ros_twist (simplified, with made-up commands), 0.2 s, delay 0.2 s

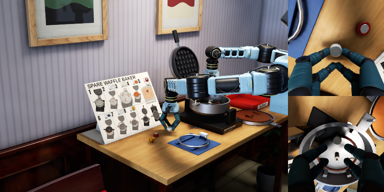R 521 -36 163, 0 0 -100, -87 -50 0, 35, tips 18 -26 131, 19 25 131, -19 26 132, -19 -25 131. L 549 261 35, -1 0 -100, 88 48 -1, 18, tips 19 16 130, 19 -18 130, -19 -5 130, -19 5 130. Base. Camera -495 1502 664, 68 -68 -28, -71 -71 1

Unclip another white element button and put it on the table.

right_twist: {linear: {x: 0.002, y: -0.001, z: 0.000}, angular: {x: 0.00, y: 0.00, z: 0.00}}
right_gripper: {position: 0.035}
right_thumb: {thumb_x: 0.000, thumb_y: 0.000, thumb_z: 0.000}
right_index: {index_x: 0.000, index_y: 0.000, index_z: 0.000}
right_middle: {middle_x: 0.000, middle_y: 0.000, middle_z: 0.000}
right_ring: {ring_x: 0.000, ring_y: 0.000, ring_z: 0.000}
left_twist: {linear: {x: 0.001, y: 0.000, z: -0.002}, angular: {x: 0.00, y: 0.00, z: 0.00}}
left_gripper: {position: 0.003}
left_thumb: {thumb_x: 0.000, thumb_y: 0.026, thumb_z: 0.013}
left_index: {index_x: 0.005, index_y: -0.032, index_z: 0.017}
left_middle: {middle_x: 0.000, middle_y: -0.031, middle_z: 0.022}
left_ring: {ring_x: 0.000, ring_y: 0.031, ring_z: 0.022}
cmd_vel: {linear: {x: 0.000, y: 0.000}, angular: {z: 0.00}}
